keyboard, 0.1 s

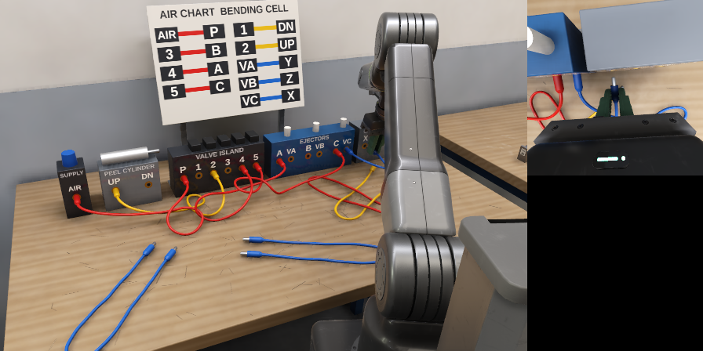R 328 578 1233, -10 97 24, 92 0 39, 13. Base. Camera 642, 1 48 88, 100 -2 0

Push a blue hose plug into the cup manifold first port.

> a1 w1 x13
